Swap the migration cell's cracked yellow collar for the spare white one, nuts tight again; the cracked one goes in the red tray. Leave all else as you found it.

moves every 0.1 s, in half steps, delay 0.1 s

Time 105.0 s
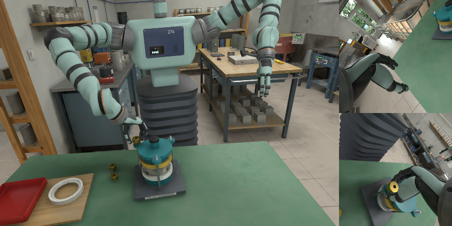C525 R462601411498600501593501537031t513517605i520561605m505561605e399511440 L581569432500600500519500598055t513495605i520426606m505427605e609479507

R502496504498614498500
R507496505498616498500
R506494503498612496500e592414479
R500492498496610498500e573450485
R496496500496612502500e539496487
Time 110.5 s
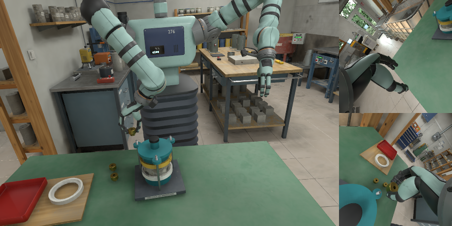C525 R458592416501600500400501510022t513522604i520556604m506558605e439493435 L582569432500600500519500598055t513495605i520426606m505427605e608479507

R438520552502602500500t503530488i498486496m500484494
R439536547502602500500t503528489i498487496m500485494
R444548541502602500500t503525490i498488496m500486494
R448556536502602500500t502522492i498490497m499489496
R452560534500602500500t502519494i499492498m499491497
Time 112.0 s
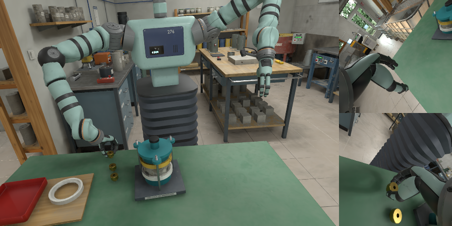C525 R425636439500600501560500580022t513522604i520556605m506558605e389533448 L581569431500600500519500598055t513495605i520426606m505427605e608479507

R498512504t501519494i499491498m499489496
R500502504t501517495i498492498m499490496
R500500502t501515496i499493498m499492497
Rt501514497i499494499m500493498
Rt501513497i499495499
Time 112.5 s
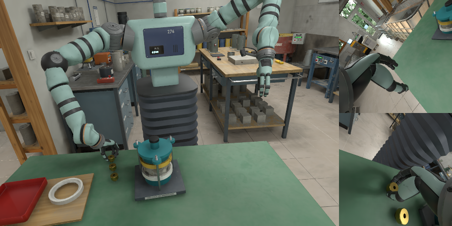C525 R425640440500600500560500580022t513522604i520556605m505557605e389534448 L581569432500600500519500598055t513495605i520426606m505427605e608479507

hold
Rt501512497m500494498 L504496504
Rt500511497i499496499 L517494506500498496500
L538494512497494494500
L557492519497492492500
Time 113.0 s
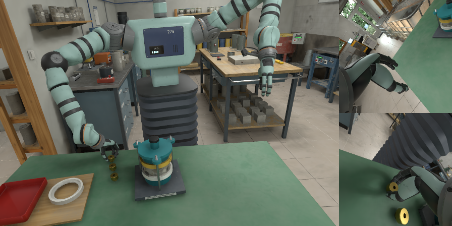C525 R425640439500600500559500580023t513522604i520557605m505558605e389534448 L586568433502600499517500599055t513495605i520426606m505427605e610479510

R500498502t501514496i499494498m500492497 L572496528499492490500e517506542
Rt501516495i499493498m500491497 L579500537501492488500e520510550
Rt501518495i499492498 L580508545501490490500e525522557
Rt501520494i499492498m499490497 L573522554503490494500
Ri499491498 L559540557506494497500e531552559
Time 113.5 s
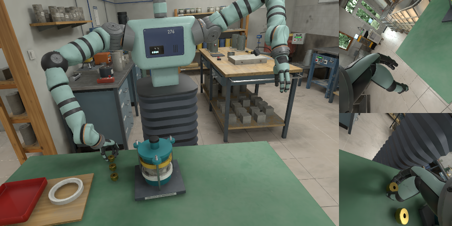C525 R425640439500600500559500580022t513522604i520556605m505557605e389534448 L607571443510599500509499600055t513495605i520426606m505427605e617485526

L534548546505494505500e532570551
Rt501519495i499492498 L503552522502490518500e535592540
Rt501517495i499493498m500491497 L470546483496484533500e532616518
Rt501515496i499494498m500492497 L436524433488476550500e525640489
Rt500513496i499495498m500494498e498502502 L411502396484476556500e513646456
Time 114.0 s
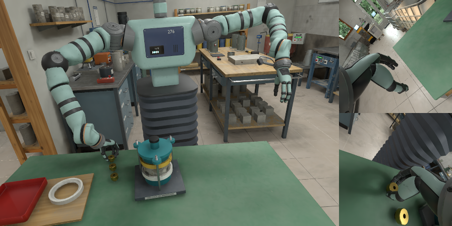C525 R425639440500600500559500580022t513522604i520556605m505557605e389534448 L606583445490600499498501600055t513495605i520426606m505427605e624505534

Rt500512497 L394508386489492546500e495640420
Rt500513497 L370520386493514529500e475624390
Rt501516495i499493498m500492497 L338522392496530515500e454606364
Rt501519495m500491497 L311508401496540504500e434578351
Rt501519494i499492498 L291490418496548496500e415550345
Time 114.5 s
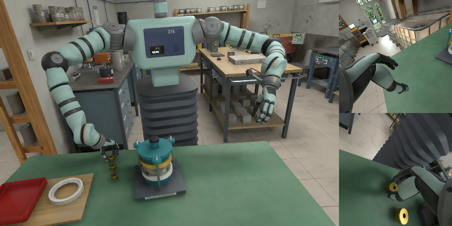C525 R425639439500600500559500580022t513522604i520556605m505557605e389535448 L563588411460592500511505599055t513495605i520426606m505427605e616545500

Rt501520494m500490497 L285476439493550491500e402522350
Rt501519494 L288468461490552485500e391498362
Rt501518494 L302464481487550479500e387478378
Rt501517495m500490497 L323464499487546475500e387466399
Rm500491497 L350468512485542474500e394462422
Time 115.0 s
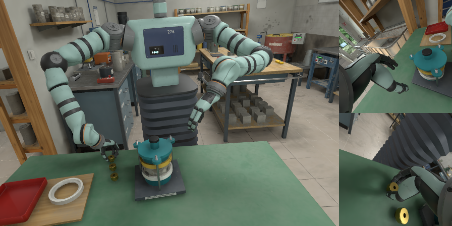C525 R425640439500600500559500580022t513522604i520556605m505557605e389534448 L512582401475596509554506584055t513495605i520426606m505427605e593546469

Rt501516495i499493498 L377472519485536476500e406460441
L404478519487528479500e420464457
L432484518490522483500e438474473
L455486515490516487500e456480483
Rt501518495m500490497 L477492509e479488492
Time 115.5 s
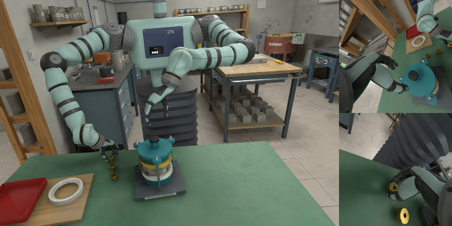C525 R425640439500600500559500580022t513522604i520556605m505557605e389534448 L483577405500600501577500564055t513495605i520426606m505427605e567534453

L493496505498502498500e490498497
Le498502500
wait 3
Rt500517495m500491497
L504496504
L507496505
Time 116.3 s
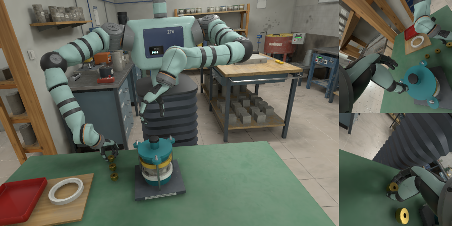C525 R425640439500600500560500580022t513522604i520556605m505557605e389534448 L482577405500600500578500563055t513495605i520426606m505427605e566534452

hold
hold
L500502502
L498522502
L494542501
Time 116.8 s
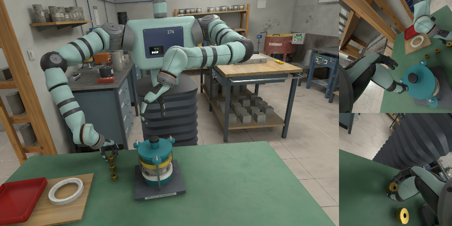C525 R425639439500600500560500580022t513522604i520556605m505557605e389534448 L482578405500600500578500563055t513495605i520426606m505427605e566535453

L492548501
L494548503
L496536502
L496524502
L498512502
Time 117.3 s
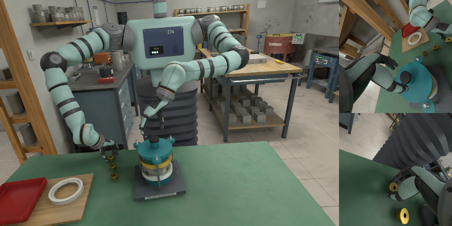C525 R425640439500600500560500580022t513522604i520556605m505557605e389534448 L480590405500600500578500563055t513495605i520426606m505427605e563542454

hold
L502498502
L502498502
hold
hold
Rt500512497i500495499m500493498 L502516502t500498500i500502500m500503500
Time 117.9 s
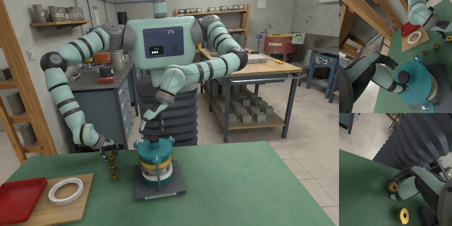C525 R425640439500600500560500580022t513522604i520556605m505557605e389534448 L480592405500600500578500563055t513495605i520426606m505427605e563543454

Rt500504499i500498500m500498499 L504534502t500492500i500507500m500508500
Rt500499500i500501500m500501500 L504534502t500489500i500511500m500512500
R500494502t500499500i500501500m500501500 L502528504t500489500i500511500m500512500
R500474502t500499500i500502500m500502500 L502518502t500490500i500512500m500511500
R502450502500498500500t500498500i500503500m500502500 L502508502t500495500i500506500m500505500
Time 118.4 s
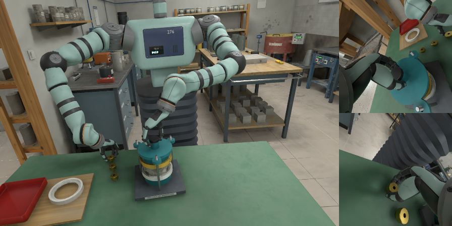C525 R425637439500600500560500580027t513519605i520558605m505559606e388533448 L480600404500600500578500563030t513483605i520440606m505441606e561547456

R505428495496488502500t500494500i500506500m500506500 Lt500496500i500505500m500504500
R508412485493476505500t500491500i500509500m500508500 Lt501484496i499508498m500508497
R514406464485460508500t500493500i500507500e521422477 Lt503468487i498517494m499515493
R521408441479448511500e541420469 L502498504t505463482i498520492m499518491e498500500
R524414429479444511500 Lt504468486i498517494m499516493
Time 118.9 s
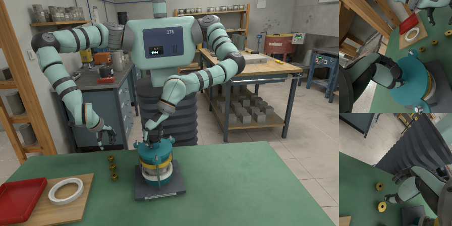C525 R427615431497599487534513593043t513511605i520567605m505567605e390513445 L480601405500600500578500563023t512479604i520443605m505443605e561548456

R524422427479446507500 Lt504471488m500515494
R521434435480452504500 Lt503474490i497514495m500513494
R516444446482460502500 Lt503479493i498512496m501510496
R513458460486470502500 Lt502482495i498510497m500509497
R511468473490478501500 Lt502484495m500508497
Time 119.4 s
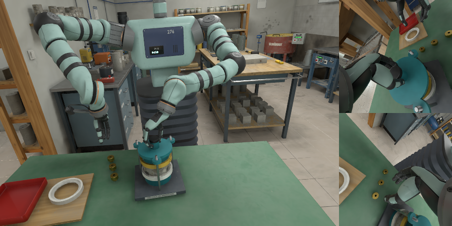C525 R432599414502595470493530595044t513511605i520567605m505568605e398500442 L480601404500600500578500563024t513480604i520442605m505443605e561548456

R506482485494488499500 Lt502485496i499509498m500507498
R504492498 Lt502485496i499508498
Lt502480494i499511497m500509496
Lt503476492i498513496m500511495
Lt503472490i498515496m500513495
Lt504470488i497516495m500514494
R504498504 Lt504469488
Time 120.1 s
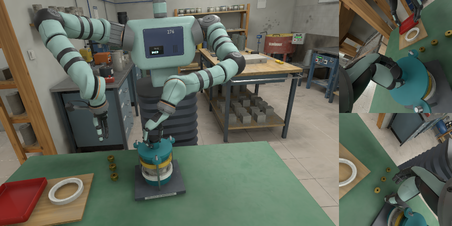C525 R433596411505595468488533594044t513511605i520567605m505568605e399499442 L480601404500600500578500563024t513480604i520443605m506444605e561548456

Lt504471489
R502496504 Lt503473490i498514495m499513495
R502496504 Lt503476492i499513496m499511496
Lt503479494i499511497m499510497
Lt503481494m500509497
Rt500506500i500495500m500494500 L502494504t502483495i498509497m500508497
Ri500489500m500489500 L502492504t502484495m500507497
Rt500506500m500495500 L500486504
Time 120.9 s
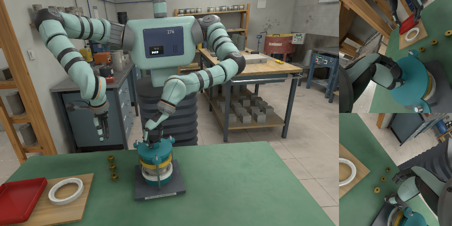C525 R434597411505595468488533594039t513513605i520565605m505565606e399499442 L480601404500600500578500563025t513480604i520442605m505443605e561548456

Rt500505500i500496500m500494500 L500478504t503480494i498512497m500510496
Rt500504500i500498500 L502464504t503473491i498515496m500513495
Rt500504500 L504440502t504468487i498517494m500515493
Rt500504499i500498500m500498499 L506416499
Rt501513497i499493499m500493498 L511398495t504471489i498516495m499514494
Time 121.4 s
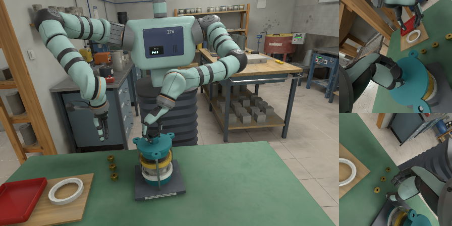C525 R434597411505595468488533594024t513520605i520557605m505557606e399499442 L480591404500600500578500563024t513480604i520443605m506443605e563541454

R517496506t500503499i500499500m500498499 L533410476t503473490i498515496m499513495
R546494511t499498501i500502501m500502501 L566450448t503475491i498513496m499511495
R576492513m500504501 L590482429t502479493i498512496m500510496
R598492515i500502500 L600494424t502482495i498511497m500508497
R611490517t500499500 L598498424t502484495i498509497m500507497
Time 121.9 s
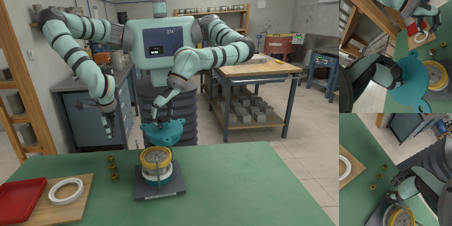C525 R442596413505595468488533594020t513523604i520556606m505556605e404499439 L493577394500600500578500563024t513480604i521442605m505444605e569534453

R615490521 L594498426t502484496i498509498m499507498
R609492521 L583498436t501485496
R599498521 L570496445t502480494i498511497m500509497
R574516515 L555496455t502477493i498513496m500510496
R539540509e543534491 L540496467t502475491i498514495m500511495
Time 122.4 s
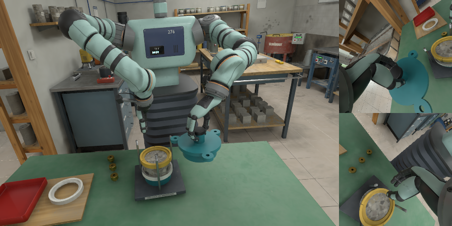C525 R473595417504595468488532594022t513522604i520557605m505557605e424502433 L518578374500600501578500563025t514480604i520442605m505444605e568533453

R513546505 L524494481t502473490i498515495m500512495
R500538504 L507494495
R498524504 Lt502472490i498515495m500512495
R498510504 Lt502473490
Lt502476492i498513496m499511496
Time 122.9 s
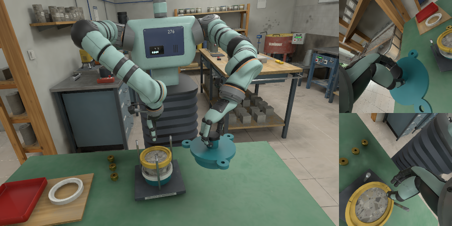C525 R478606418504595468488532594022t513522604i520557605m505557605e431510431 L524578368500600500578500563024t513480604i520443605m506444605e564532451

Lt502478493i498512496m499509496
Lt502480494i499511497m500508497
Lt501482495i499510497
hold
L499494506t501483495m500507497
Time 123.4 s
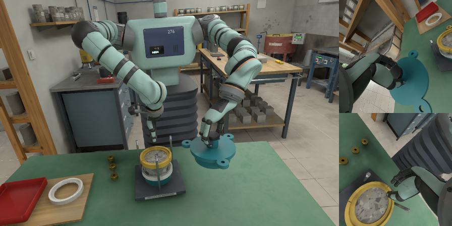C525 R478606418505595468488532594022t513522604i520557605m505557605e431510431 L524578368500600500578500563025t513480604i520442605m506444605e563532451

hold
Lt502480494m499508497
Lt502475492i498513496m499511496
Lt503473490i498515495m499512495
R496496502 L499492506t503470489i497517495m500515494
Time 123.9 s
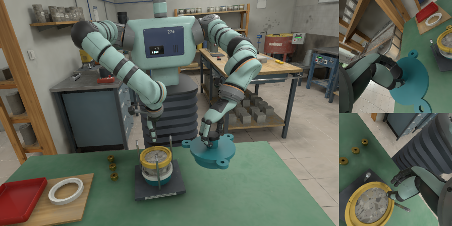C525 R478606418505595468488532594022t513522604i520557605m505557605e431510431 L524578368500600500578500563024t513480604i520442605m505444605e564532452

Lt503471490
L499494506t502472490m500514495
L499494506t502475491i498515495m499512495
Lt501479494i499512497m500510497
R500500504 Lt501485497i499509498m500507498
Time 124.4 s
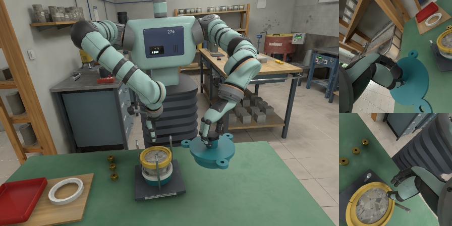C525 R478606418505595468488532594022t513522604i520557605m505557605e430510431 L523578369500600500578500563024t513480604i520443605m505444605e564532452

R500514504 Lt500488497i499508498m500506498
R498528504 Lt500490498i499507498m500505498
R499532506 Lt500492498i499506498m500504498
R498528504 Lt500490498
R498518504 Lt501485497i499508498m500506498
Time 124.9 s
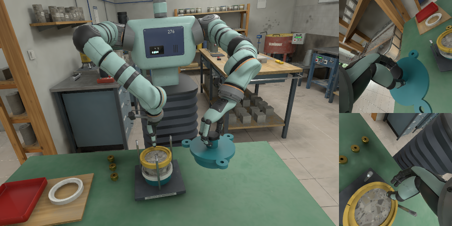C525 R478612419505595468488532594022t513522604i520557605m505557605e431514431 L524578369500600500578500563025t513482605i520443605m505444605e564532452

R500508504 Lt502479494i498511497m500509497
Lt503473491i498514496m500512495
Lt502475491
Lt502476492i498513496m500511495
Lt502478493m499510496
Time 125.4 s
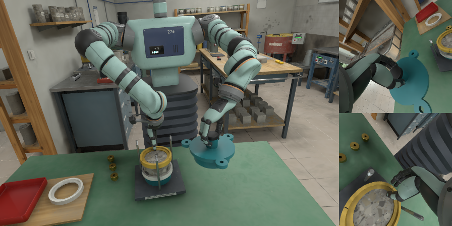C525 R478615419505595468488532594022t513522604i520557605m505557605e432517431 L524578369500600500578500563024t513480604i520443605m506444605e564532452

Rt500503500i500498500m500497500 Lt502481495i498512497m499509497
Rt500505500i500496500m500495500 Lt502483495i498511497m500508497
Ri500496500m500495500 Lt501484496i499510497m500507497
Rt500504500i500496500m500495500 Lt501486497i499509498m500506498
Rt500504500i500496500m500495500 Lt501487497i499508498
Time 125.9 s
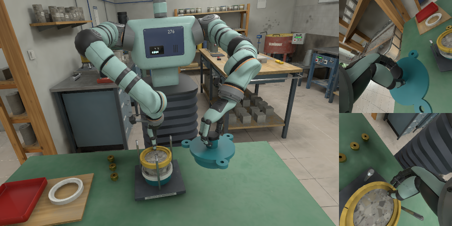C525 R478615419505595468488532594014t513526604i520553605m505552605e432517431 L523578369500600500578500563025t513481605i520443605m505444605e564532452

Rt500504500i500496500m500495500
Rt500499500i500495500m500495500
Ri500495500 Lt501484496i498509498m500507498
Ri500495500m500500499 Lt501482495i498510497m500508497
Ri500495500 Lt501481495
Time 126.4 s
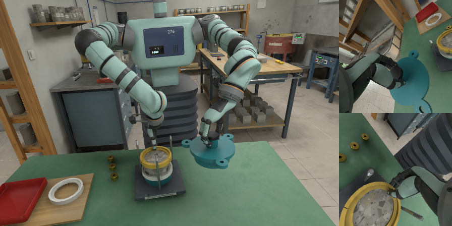C525 R478615419505595468488532594007t513526605i520547605m505546606e432517431 L524578369500600500578500563025t513481605i520443606m505444606e564532452

Rt500506499i500499499m500497499 Lt501482495
Rt501512497i499497498m500494498
Rt502517495i498495497m499491497
Rt502516494i498493497 Lt502481495i498511497
Rt502516494m499492496
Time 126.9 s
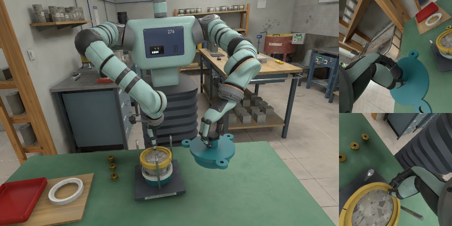C525 R478615419505595468488533594003t513529604i520544605m505545605e432517431 L523578369500600500578500563025t513481605i520443605m505444605e564532452

hold
Rm500492496
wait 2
R498498502
hold
R498494502
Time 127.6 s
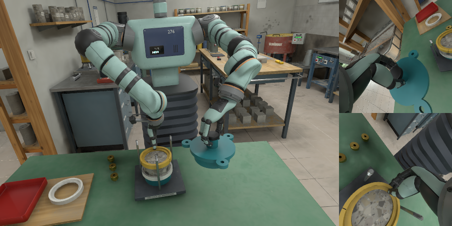C525 R478615419505595468488532594002t513529604i519544605m506545605e432517431 L524578369500600500578500563025t513481605i520443606m505444605e564532452

R498490502
R500484502t500516494m498491495
R500478502
R500472504
R500466504
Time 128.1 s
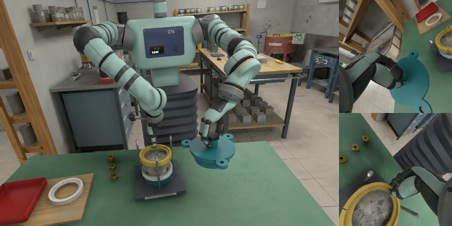C525 R478611419505595468488532594002t512529604i519544605m505545605e431513431 L523578368500600500578500563025t513481605i520443606m505444605e564532452

R498448504
R494430503
R479418496
R456418489
R427448478500508502500
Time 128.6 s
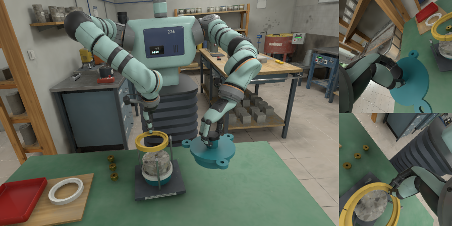C525 R473592417505594468488533594002t512530604i519544605m505545605e423500433 L524578369500600500578500563025t513481605i520443606m505444605e564532452

R404484471500518502500
R398506468500526500500
R400514468500530500500t502515495i499495498m500490495
R403524467500532502500
R407532467498532502500
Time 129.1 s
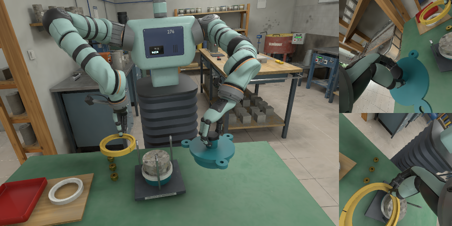C525 R449593409498595468509532594002t512529604i519544605m507545605e408500437 L523578368500600500578500563025t513481605i520443606m505444605e564532452

R412540468498532500500
R414546470498532500500
R412550468498532502500t501516494i499496499m497489494
R413550466498530500500
R417548465498530500500
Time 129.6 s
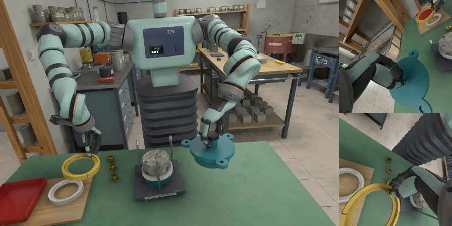C525 R420608397487595471540532586002t513529604i520543605m508544605e397514441 L523578369500600500578500563025t513481605i520443606m505444605e564532452

R424548469498528502500
R443550479498516502500
R462550488
R483542496
R500530502
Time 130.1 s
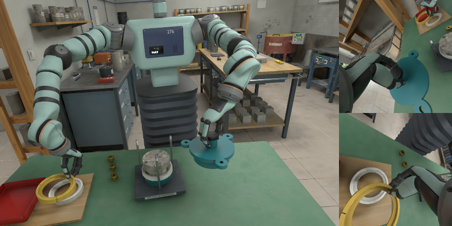C525 R405623391483595474551531580002t513529604i520543605m508544605e400530440 L523578368500600500578500563025t513481605i520443606m505444605e564532452

R504514504t502516494i500497498m497488493
R504502504
R504498504498500500500m499490494
Rm503495497
hold
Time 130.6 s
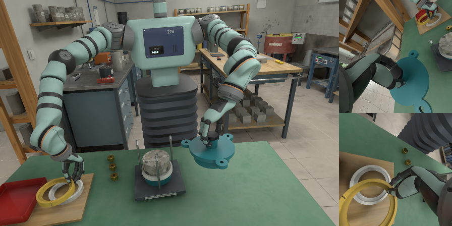C525 R406626391483595473550532580002t515529604i521545605m505542604e401532440 L523578369500600500578500563025t513481605i520443606m505444605e564532452

Rt498516494m499492496
hold
hold
hold
hold
R503494506
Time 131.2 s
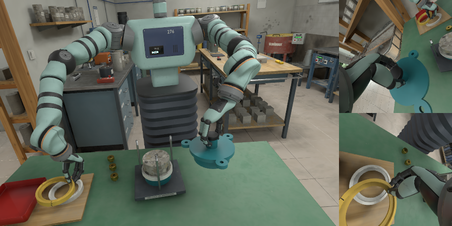C525 R406626391483595473550532580002t515529604i521545605m505543604e401532440 L523578369500600500578500563025t513481605i520443606m505444605e564532452

hold
Rt497515494m499492495
R502494504
hold
hold
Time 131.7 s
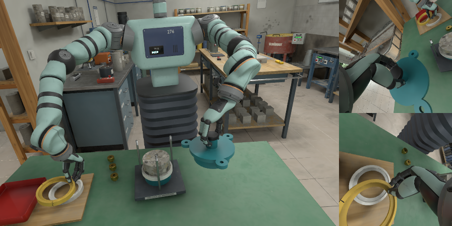C525 R406626391483595473550532580002t514530604i521545605m505543604e401532440 L523578369500600500578500563025t513481605i520443606m505444605e564532452

L505494505
L507492507 B500498500
L509492507 B500496500
L511494505 B499495500
L511494505 B499494500
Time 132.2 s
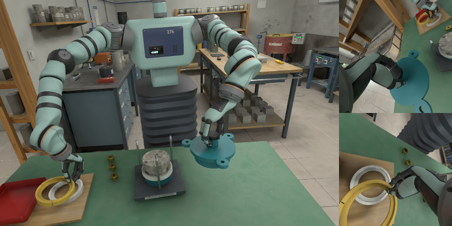C525 R405625391483595473550532580002t514530604i521545605m505543604e400532440 L524578369500600500578500563025t513481605i520443606m505444605e564532452

L513494507 B499493500
L519494506 B499492500
L523494505 B499490500
Rt497515494i498496499 L523494505 B499489500
L523494505 B498488500
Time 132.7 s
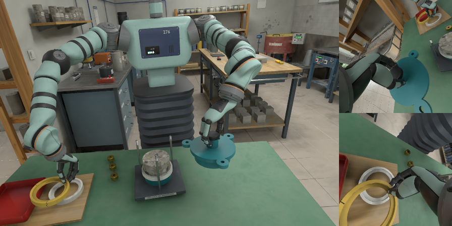C525 R401625391483595473550532580002t514530604i521545605m505543604e396532440 L524578369500600500578500563025t513481605i520443606m505444605e562532452

L525492505 B498487500
L527492507 B498486500
L529494507 B498486500
L531494506 B498485500
L533494506 B498485500
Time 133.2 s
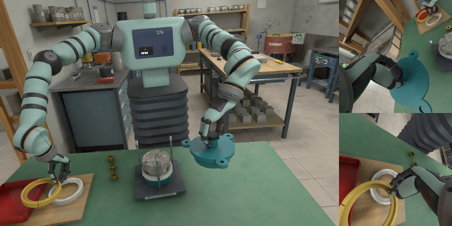C525 R392625391483595473550532580002t513530604i520545605m505543604e386532440 L523578369500600500578500563025t513481605i520443606m505444605e557533453

L533494504 B498485500
L535494504 B498484500
L533492506 B498483500
L531492506 B498483500
L531494506 B498484500
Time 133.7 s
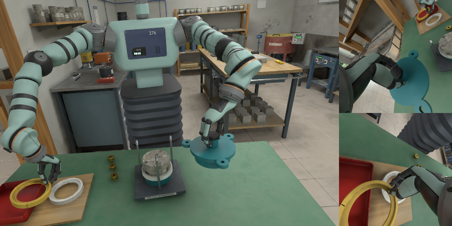C525 R383625391483595473550532580002t513530604i520545605m505543604e377532440 L524578369500600500578500563025t513481605i520443606m505444605e551532454

Rt497515494 L533494506 B498484500
L535494506 B498484500
L533494506 B498485500
L529492507 B498486500
L529494507 B498486500
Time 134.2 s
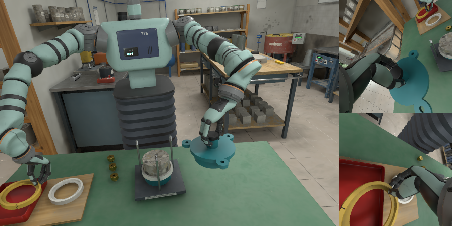C525 R374626391483595473550532580002t512530604i520544605m505543605e369532440 L524578369500600500578500563025t513481605i520443606m505444605e544532455

L527494507 B498487500
L523492505 B499488500
L523492505 B499489500
L521494506 B498489500
L519496508 B499490500
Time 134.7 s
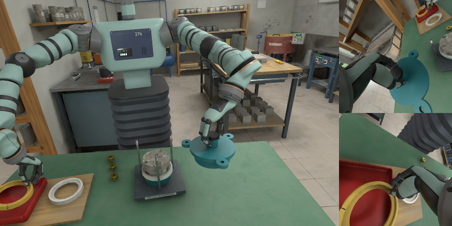C525 R368626391483595473550532580002t512530604i520544605m505543605e363532440 L524578368500600500578500563025t513481605i520443606m505444605e538530454

L515494508 B499492500
L515494506 B499494500
L511492509 B499495500
L509492509 B499496500
L507494509 B500497500
